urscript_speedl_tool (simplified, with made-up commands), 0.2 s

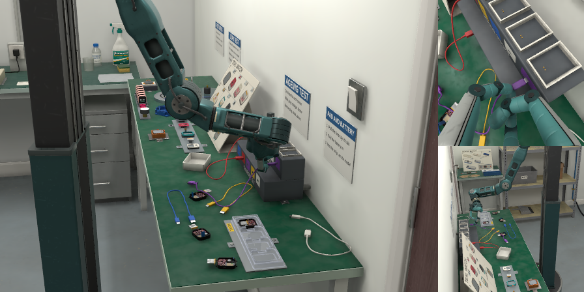R 149 665 1627, 16 81 56, 67 33 -66, 8, tips 0 -6 145, -18 -11 99, -8 5 149. Base. Camera 775, 0 35 94, 100 -1 0

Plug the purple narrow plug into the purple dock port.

speedl(in_tool([0.014, 0.007, 0.000, 0.00, 0.00, 0.00]), a=5)
rq_move(255)
set_thumb([0.000, 0.000, 0.000])
set_index([0.000, 0.000, 0.000])
set_middle([0.000, 0.000, 0.000])
set_base([0.000, 0.000, 0.00])
